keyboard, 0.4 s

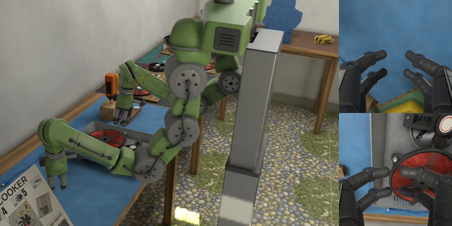R -164 825 1475, -13 99 2, -18 0 -98, 14, tips 19 -15 131, 18 15 130, -18 14 130, -18 -14 130. L -341 831 1051, -12 96 26, 33 29 -90, 30, tips 19 23 147, 18 -23 147, -18 -23 146, -18 23 147. Base. Camera 925, 3 46 89, 100 -6 0

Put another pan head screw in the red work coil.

R> w11 L> x1
